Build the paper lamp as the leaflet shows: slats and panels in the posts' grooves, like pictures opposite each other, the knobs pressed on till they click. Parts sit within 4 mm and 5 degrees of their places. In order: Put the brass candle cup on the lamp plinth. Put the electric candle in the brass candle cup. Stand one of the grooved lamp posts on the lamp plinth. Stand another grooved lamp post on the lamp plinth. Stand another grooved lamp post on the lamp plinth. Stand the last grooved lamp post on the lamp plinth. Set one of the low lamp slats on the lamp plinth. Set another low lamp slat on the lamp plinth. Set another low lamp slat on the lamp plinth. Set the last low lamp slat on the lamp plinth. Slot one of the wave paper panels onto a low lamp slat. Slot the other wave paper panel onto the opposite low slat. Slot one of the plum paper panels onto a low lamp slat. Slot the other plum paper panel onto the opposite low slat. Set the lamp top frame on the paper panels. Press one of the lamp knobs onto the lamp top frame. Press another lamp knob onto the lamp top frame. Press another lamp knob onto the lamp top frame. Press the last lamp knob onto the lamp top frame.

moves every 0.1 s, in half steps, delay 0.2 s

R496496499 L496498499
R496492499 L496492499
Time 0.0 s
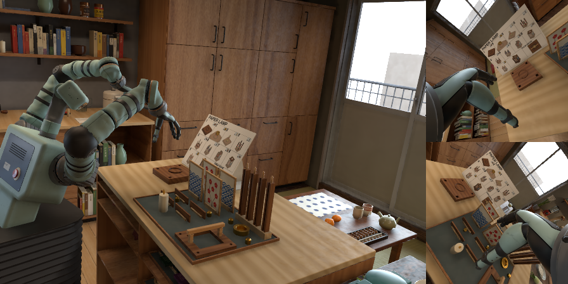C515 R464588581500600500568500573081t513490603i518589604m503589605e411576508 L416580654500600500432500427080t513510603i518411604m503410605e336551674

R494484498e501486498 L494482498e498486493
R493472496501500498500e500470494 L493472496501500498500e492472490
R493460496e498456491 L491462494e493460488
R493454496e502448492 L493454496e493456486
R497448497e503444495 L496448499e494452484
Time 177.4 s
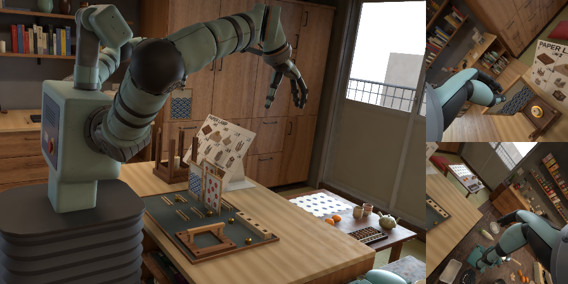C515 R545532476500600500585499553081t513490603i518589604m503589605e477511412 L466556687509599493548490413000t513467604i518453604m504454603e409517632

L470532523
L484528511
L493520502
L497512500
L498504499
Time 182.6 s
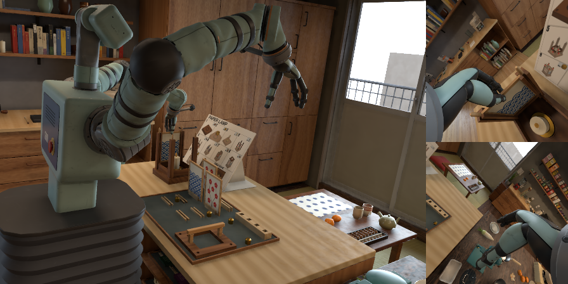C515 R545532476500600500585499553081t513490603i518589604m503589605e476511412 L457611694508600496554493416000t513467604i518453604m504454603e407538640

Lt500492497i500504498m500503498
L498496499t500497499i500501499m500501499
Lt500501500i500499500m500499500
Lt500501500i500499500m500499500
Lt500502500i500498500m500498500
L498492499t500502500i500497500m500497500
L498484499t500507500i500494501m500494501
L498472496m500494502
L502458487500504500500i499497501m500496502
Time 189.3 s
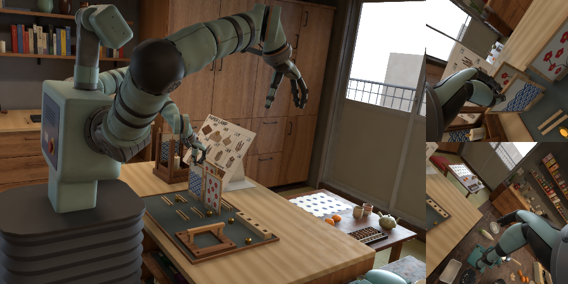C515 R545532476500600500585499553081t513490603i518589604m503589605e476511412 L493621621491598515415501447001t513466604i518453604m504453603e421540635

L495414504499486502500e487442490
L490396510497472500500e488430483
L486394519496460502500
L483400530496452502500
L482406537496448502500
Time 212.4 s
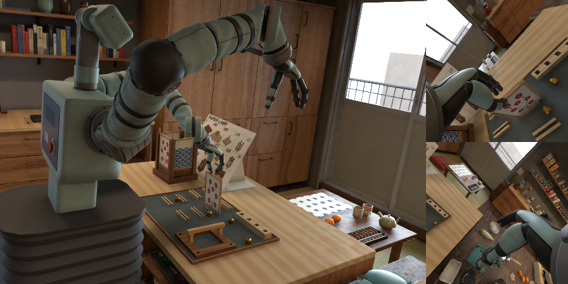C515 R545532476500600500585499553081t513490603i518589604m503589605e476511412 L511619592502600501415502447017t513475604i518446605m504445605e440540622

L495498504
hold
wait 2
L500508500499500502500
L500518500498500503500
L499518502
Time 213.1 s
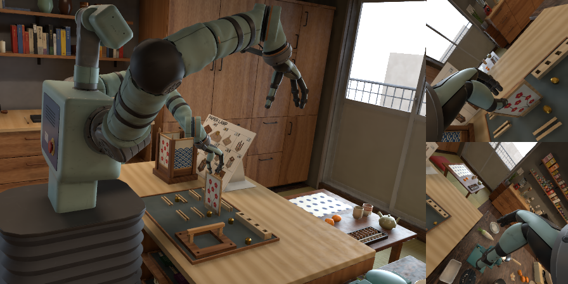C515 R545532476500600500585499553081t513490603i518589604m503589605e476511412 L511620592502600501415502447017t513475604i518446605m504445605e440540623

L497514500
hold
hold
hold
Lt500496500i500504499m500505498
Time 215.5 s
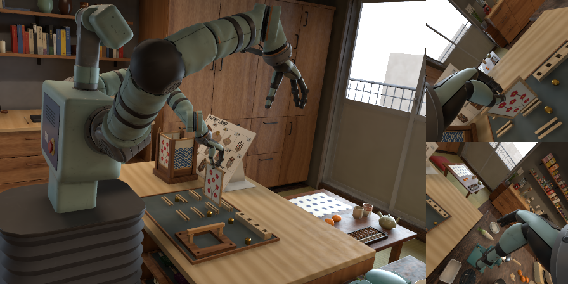C515 R545532476500600501585499553081t513490603i518589604m503589605e476511412 L511613593501600500415501447000t513466604i517453605m503454603e439537623

L470424583
L469426592497500500500
L468428593494500501500
L469428592493500500500
L468428593
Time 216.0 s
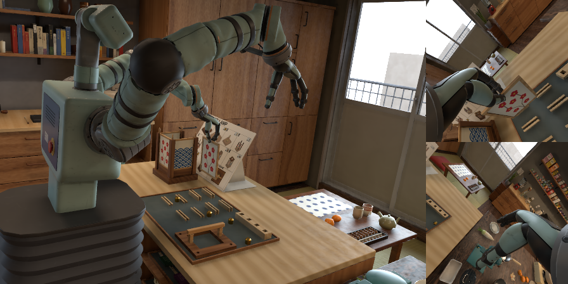C515 R545532476500600500585499553081t513490603i518589604m503589605e476511412 L505593615501600498415500447000t513466604i518453605m503454603e421527631

L465430594497500500500
L465434594496500502500
L462442597496500502500
L460448600
L460454603500502503500e480500503
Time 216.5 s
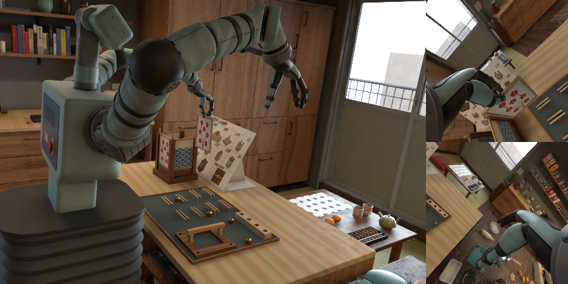C515 R545532476500600501585499553081t513490603i518589604m503589605e476511412 L497575641500600493415497447000t513466604i518453605m503454603e403524636

L459462604499502504500
L456470605
L457478600500500503500
L460486590
L466494579
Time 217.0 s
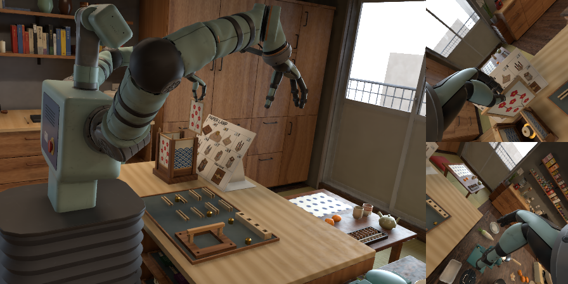C515 R545532476500600500585499553081t513490603i518589604m503589605e476510412 L487565670498600492415494448000t513466604i518453605m503454603e398526638

L472498564
L477500548
L484502531
L491506516
L495504506
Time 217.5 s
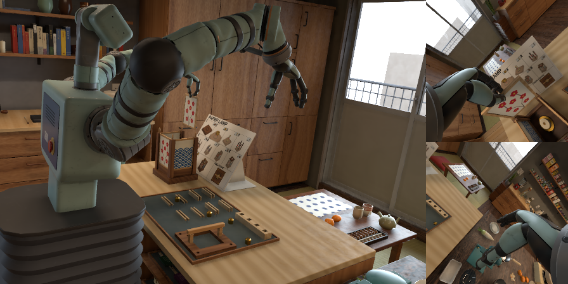C515 R545532476500600500585499553081t513490603i518589604m503589605e476510412 L479564689497600491415493448000t513466604i518453605m503454603e402530639

L497502500503500500500
hold
hold
hold
hold
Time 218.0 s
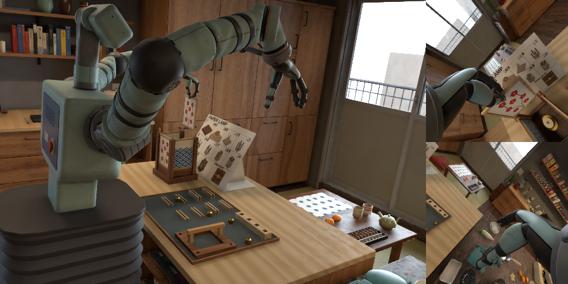C515 R545532476500600500585499553081t513490603i518589604m503589605e476510412 L479566691497600493415494448000t513466604i518453605m503454603e402531639

hold
L501496496
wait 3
L497498498500498497500
L497500498
L497502498501498496500
L497504498
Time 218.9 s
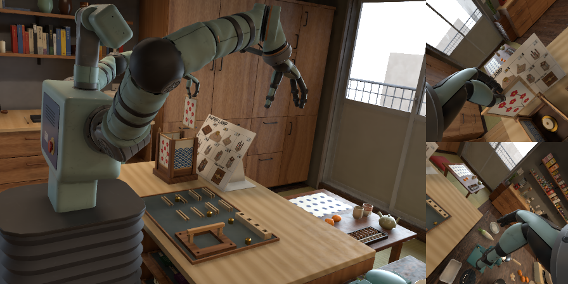C515 R545532476500600500585499553081t513490603i518589604m503589605e476510412 L479566690498600493415494448000t513466604i518453605m503454603e401531639

L497510498
L496516499
L498518499
L498516499e498502499
L498510499
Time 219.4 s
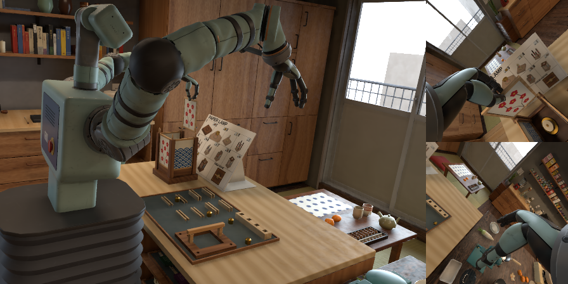C515 R545532476500600500585499553081t513490603i518589604m503589605e476510412 L479569690500600493415496447000t513466604i518453605m503454603e399532640

hold
hold
hold
hold
hold
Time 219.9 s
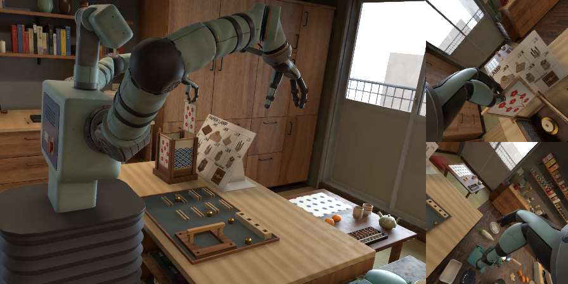C515 R545532476500600500585499553081t513490603i518589604m503589605e476510412 L479572690500600493415496447000t513466604i518453605m503454603e399533640

hold
L498498499
L500500497
L500504497
L498508499
L498512499
L497514498
L497520498
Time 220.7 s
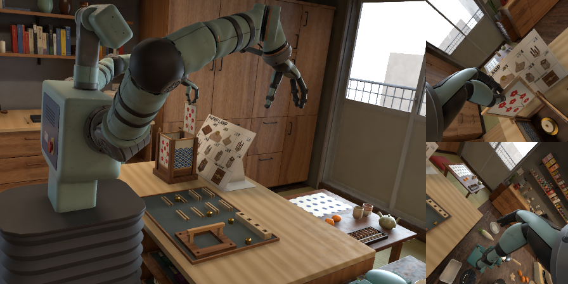C515 R545532476500600500585499553081t513490603i518589604m503589605e476510412 L479574690500600493415496447000t513466604i518453605m503454603e399533640

L497528498501500498500
L497542498
L497554498
L497560500
L498560499
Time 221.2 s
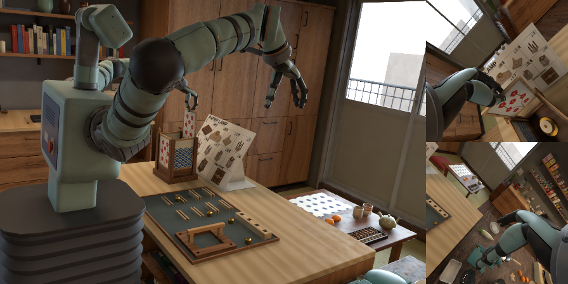C515 R545532476500600500585499553081t513490603i518589604m503589605e476510412 L479583690500600493415497447000t513466604i518453605m503454603e398536641

L498560499
L498560499e508520503
L498554499
L497548498
L497540498
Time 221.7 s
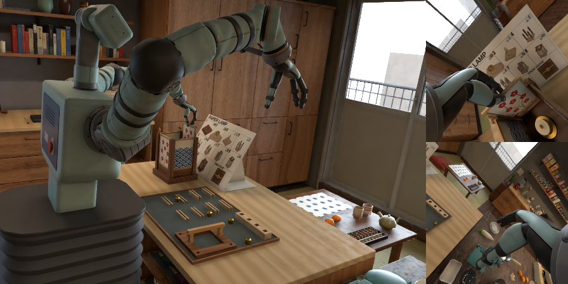C515 R545532476500600500585499553081t513490603i518589604m503589605e476511412 L479601690500600493415497447000t513466604i518453605m503454603e398543642

L498532499
L498522499
L497514498
L500504497
L500498497
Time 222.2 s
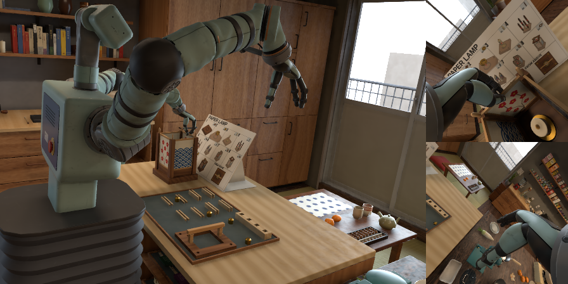C515 R545532476500600500585499553081t513490603i518589604m503589605e476511412 L479611690500600493415497447000t513466604i518453605m503454603e399548643

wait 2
Lt500492497i500504498m500503498
L498496499t500497499i500501499m500501499
Lt500501500i500499500m500499500
Lt500501500i500499500m500499500
Lt500502500i500498500m500498500
L498494499t500502500i500497500m500497500
L498484499t500508500i500494501m500494501
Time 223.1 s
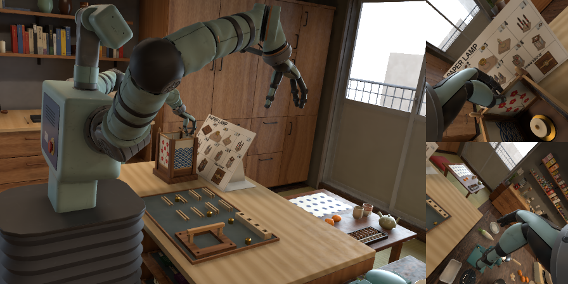C515 R545532476500600500585499553081t513490603i518589604m503589605e476511412 L479611690500600493415497447003t513468605i518452605m503452603e399548643

L499472494t500511500i500491501m500490502
L506458485
L516448472m500495502
L532452444498506499500
L543462420498514499500e506472495
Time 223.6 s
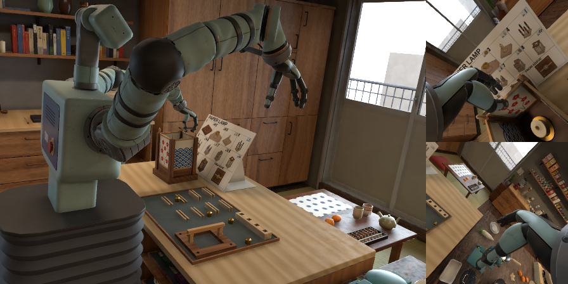C515 R545532476500600500585499553081t513490603i518589604m503589605e476511412 L480604688500600493415497447023t513478605i518443605m503443604e398545642

L549474404497524498500e509478494
L548486396497534498500e514494498
L545498394496538499500e518504499
L540506393494540498500e523508500
L537510390495540496500e524506498
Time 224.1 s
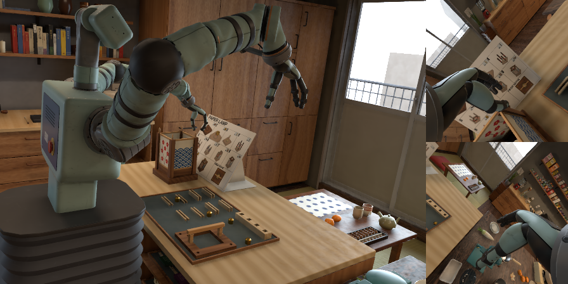C515 R545532476500600500585500553081t513490603i518589604m503589605e476511412 L492598664500600492406497466025t513480604i518442605m503442605e400539641

L533514390497540498500
L528518389497540500500
L527520388497538500500
L526522389498538499500
L522526391498538499500
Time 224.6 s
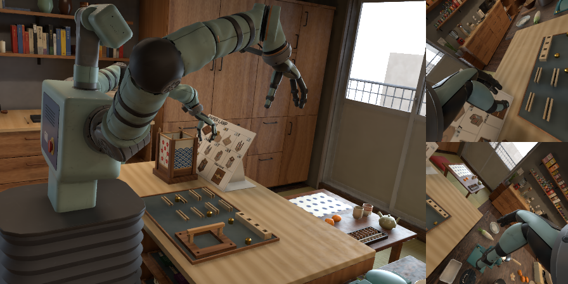C515 R545532476500600500585499553081t513490603i518589604m503589605e476510412 L500602633497599490400497503025t513480604i518442605m503442605e406541640

L517528390498536499500e546518489
L516528389500536497500e548516486
L514528388501536498500
L511528388501536498500
L508530389502536497500
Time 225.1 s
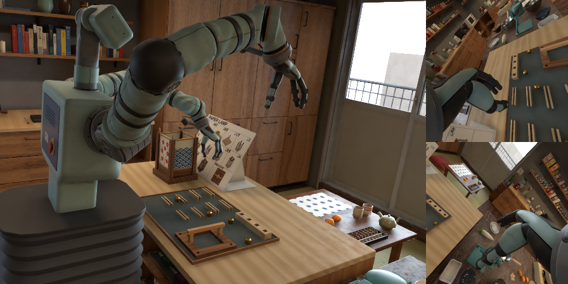C515 R545532476500600500585499553081t513490603i518589604m503589605e476511412 L505610603495600492407498537025t513480604i518442605m503442605e418546637

L507532390502536497500
L506534392501534496500
L503536392502534494500e559528462
L502536391504534495500
L500536393504532495500
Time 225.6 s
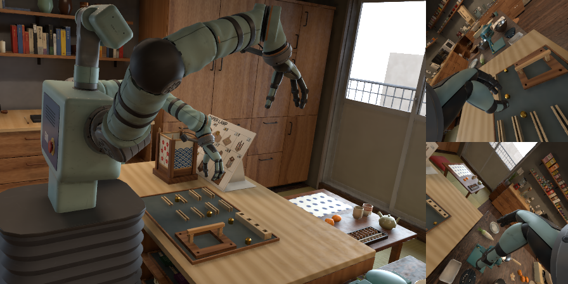C515 R545532476500600500585499553081t513490603i518589604m503589605e476511412 L507620572495600496425499566025t513480604i518442605m503442605e433554630

L498538396502530494500
L494540401502524494500
L496538412501516496500
L495536426500508497500
L495534444
